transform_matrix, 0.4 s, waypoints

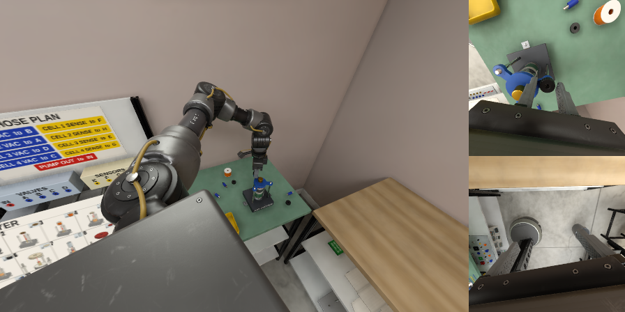R 421 -472 1319, 0 0 -100, 0 -100 0, 110. L 506 476 1029, 0 0 -100, 65 76 0, 36. Head 56 41. Camera 97 70 1633, 42 63 -65, 83 -56 0
right matrix: 1.000 0.000 0.000 0.421 0.000 -1.000 0.001 -0.472 0.000 -0.001 -1.000 1.319; gripper: 0.110
left matrix: -0.759 0.651 0.000 0.506 0.651 0.759 -0.002 0.476 -0.001 -0.002 -1.000 1.029; gripper: 0.036
head: 0.979 0.712

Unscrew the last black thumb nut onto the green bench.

right matrix: 1.000 -0.001 0.000 0.421 -0.001 -1.000 0.001 -0.472 0.000 -0.001 -1.000 1.320
left matrix: 0.015 1.000 -0.001 0.506 1.000 -0.015 0.001 0.477 0.001 -0.001 -1.000 1.029; gripper: 0.000
